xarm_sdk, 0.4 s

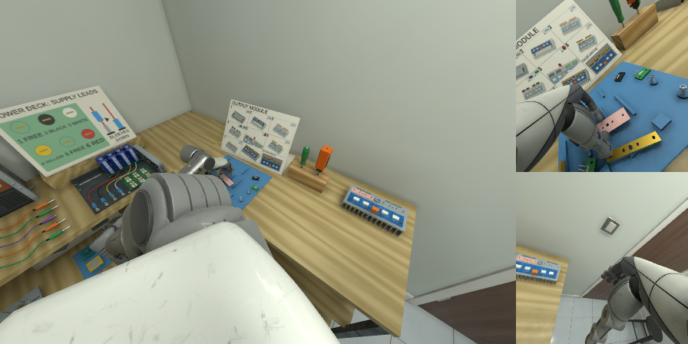R 560 -46 405, 0 0 -100, 100 0 0, 104, tips 9 -10 133, 25 112 135, 7 113 135, -11 113 131. L 213 679 27, 2 1 -100, -96 -29 -2, 11, tips 16 -31 123, 18 -68 124, 7 -48 70, -11 -46 62. Base. Head 63 45. Camera 90 75 661, 32 63 -70, 89 -46 0
right.set_servo_cartesian([560.1, -46.3, 405.2, -179.9, 0.1, 90.0])
right.set_gripper_position(850)
right.move_thumb(8.8, -9.9, 133.1)
right.move_index(24.9, 112.2, 134.9)
right.move_middle(6.5, 112.7, 135.3)
right.move_ring(-11.4, 113.1, 131.4)
left.set_servo_cartesian([213.2, 679.2, 26.9, -178.7, 0.4, -72.9])
left.set_gripper_position(87)
left.move_thumb(16.5, -31.4, 122.8)
left.move_index(18.0, -68.4, 124.3)
left.move_middle(6.9, -48.1, 69.7)
left.move_ring(-11.1, -45.6, 62.3)
base.move(0.0, 0.0, 0.0)
head.move(62.9, 44.6)

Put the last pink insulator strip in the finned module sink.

right.set_servo_cartesian([560.0, -46.5, 405.5, -179.9, 0.1, 90.0])
left.set_servo_cartesian([223.3, 667.8, 69.7, -178.7, -0.4, -72.4])
left.set_gripper_position(0)
left.move_thumb(17.5, -38.5, 120.9)
left.move_index(19.2, -61.5, 121.5)
left.move_middle(6.9, -48.3, 69.3)
left.move_ring(-11.1, -44.9, 62.7)
